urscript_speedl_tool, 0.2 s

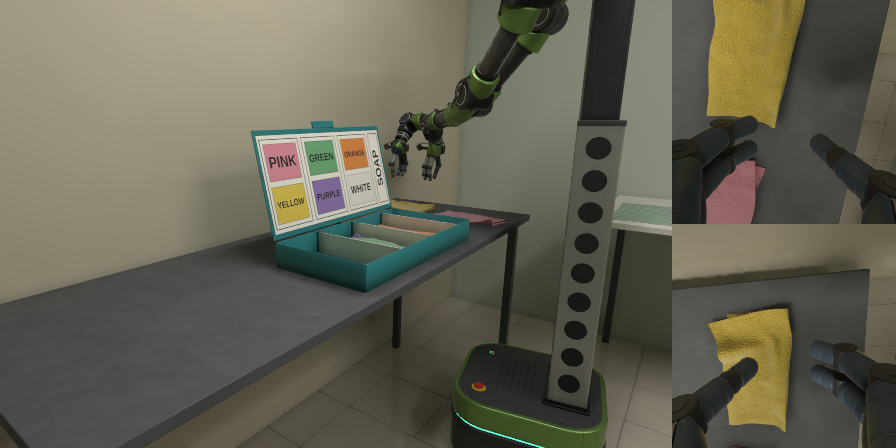R 277 256 2060, -6 100 0, 63 4 78, 44, tips 0 -31 146, 12 30 146, -12 30 146. L 409 255 1945, -9 99 5, 62 2 78, 44, tips 0 31 146, 12 -30 147, -12 -30 147. Base. Camera 399, 0 23 97, 100 0 0

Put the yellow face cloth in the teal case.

speedl(in_tool([-0.006, 0.004, 0.103, 0.00, 0.00, 0.00]), a=5) # right
rq_move(166) # right
set_thumb([0.000, 0.000, 0.000]) # right
set_index([0.000, 0.000, 0.000]) # right
set_middle([0.000, 0.000, 0.000]) # right
speedl(in_tool([-0.011, 0.000, 0.104, 0.00, 0.00, 0.00]), a=5) # left
rq_move(166) # left
set_thumb([0.000, 0.000, 0.000]) # left
set_index([0.000, 0.000, 0.000]) # left
set_middle([0.000, 0.000, 0.000]) # left
set_base([0.000, 0.000, 0.00])
